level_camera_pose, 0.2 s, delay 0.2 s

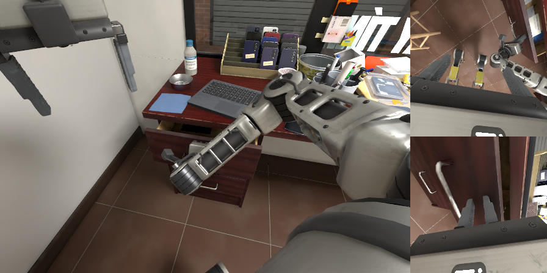R -3 467 411, 19 51 84, 11 -86 50, 20. L -171 139 239, 0 100 0, 85 0 53, 110. Camera 581, 0 69 72, 100 0 0
R499617353519551584511414550020 L457535310500600500585500553110

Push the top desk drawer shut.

R504618376521527594506404526020
